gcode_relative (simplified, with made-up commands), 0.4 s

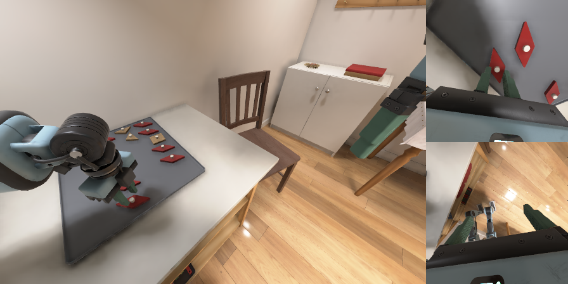R 386 -277 276, 0 0 -100, 0 -100 0, 110. L 431 238 47, 0 0 -100, 99 -17 0, 27. Base. Head 0 41. Camera 233 1 419, 75 1 -66, 1 -100 0

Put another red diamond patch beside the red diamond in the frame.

T2 G91 G1 X0.0 Y-0.4 Z-7.3
